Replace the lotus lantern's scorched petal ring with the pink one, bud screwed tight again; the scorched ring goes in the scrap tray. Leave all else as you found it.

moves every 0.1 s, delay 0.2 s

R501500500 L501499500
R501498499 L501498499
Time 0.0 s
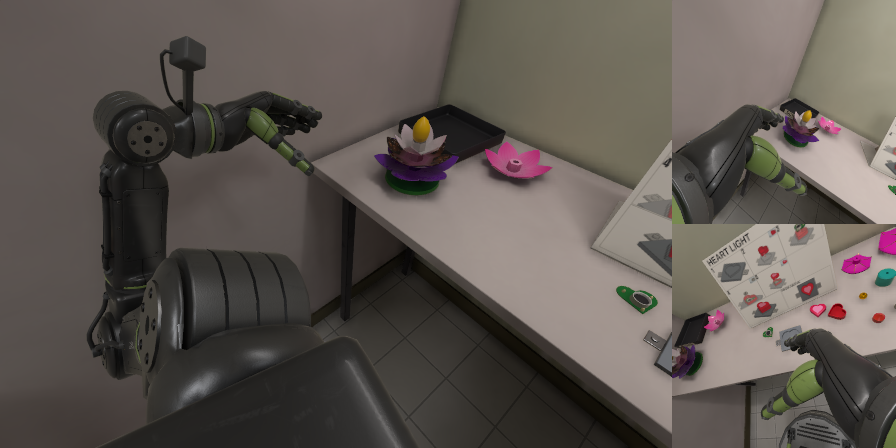C544 R600561266452557566587536533096t515488623i521606624m504606625r487607622l472604602e606572165 L492560359585553505497514401096t515512623i521394624m504394625r487393622l472396602e432608306 E564544

R501494499e500494500 L501493499e500494500
R501488499e500488500 L501487499e500488499
R501483500e500483500 L501482500e500483499
R501479500e500479501 L501479500e500479501
R501474500e501476502 L501474500e498476504
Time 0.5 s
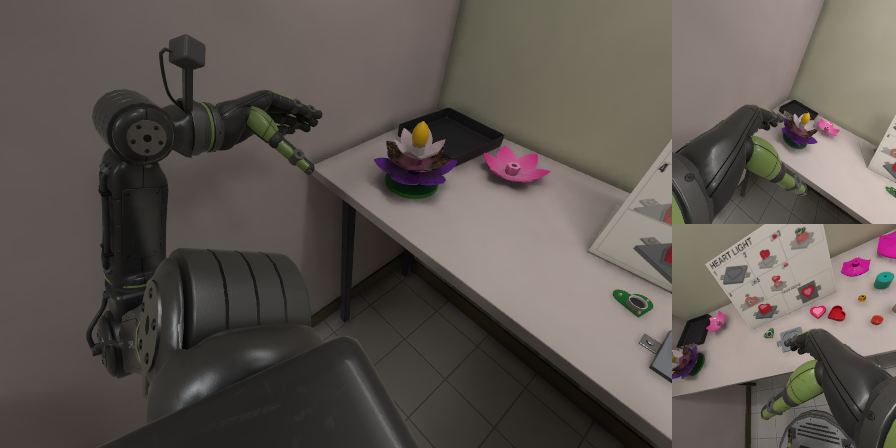C544 R600560266452557566587536533096t515488623i521606624m504606625r487607622l472604602e606572165 L492559359585553505497514401096t515512623i521394624m504394625r487393622l472396602e432609306 E564544

R501475499e501477501 L500474499e498476504
R500478499e500479500 L500477499e499479502
R500481499e500481500 L501481499e501482499
R501481500e500481500 L501481500e501481499
R501479500e500480500 L501479500e500480500
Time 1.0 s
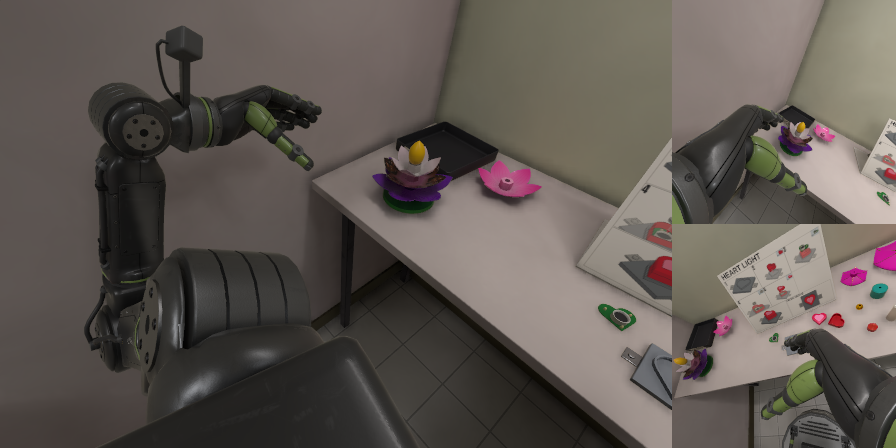C544 R600559266452557566587536533096t515488623i521606624m504606625r487607622l472604602e606571166 L492558359585553505497514401096t515512623i521394624m504394625r487393622l472396602e432608307 E564544

R501480500e500480500 L501480499e500480499
R500480499e500481500 L501480499e500480499
R500479499e500480500 L501478499e500480500
R501479499e500479500 L500478499e500479501
R501480499e500480500 L500479499e500480500
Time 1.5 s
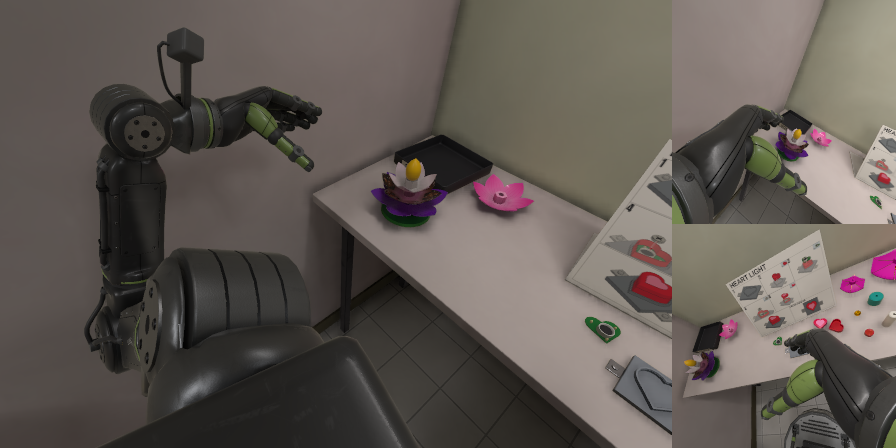C544 R600559266452557566587536533096t515488623i521606624m504606625r487607622l472604602e606572166 L492558359585553505497514401096t515512623i521394624m504394625r487393622l472396602e432608307 E564544

R501481499e500481499 L501480500e501481499
R500480499e500480499 L501480500e501480499
R500479499e500479500 L500479499e500480499
R500480499e500480500 L500479499e500480500
R501481500e500481500 L500480499e501481499
